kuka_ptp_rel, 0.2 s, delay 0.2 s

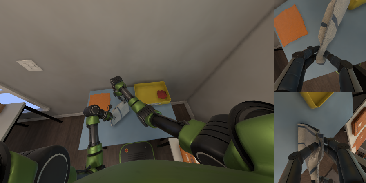R joints -32 33 64 9 -92 160, 520 57 1012, -39 -36 -84, -46 -72 52, 4, tips 0 -11 145, 12 10 148, -12 9 148. L joints 4 -15 124 36 -112 61, 399 180 1011, 34 -1 -94, -50 -85 -17, 3, tips 0 14 146, 12 -7 147, -12 -6 148. Torso joints 785. Base. Head -8 56. Camera 104 -8 1779, 55 -8 -83, -14 -99 0

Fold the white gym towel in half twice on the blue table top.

R: PTP_REL {A1 -0.19, A2 2.83, A3 -2.58, A4 0.50, A5 2.79, A6 -0.18}
R: GRIP(0.0)
L: PTP_REL {A1 3.32, A2 1.55, A3 -0.19, A4 0.39, A5 0.30, A6 -4.23}
L: GRIP(0.0)
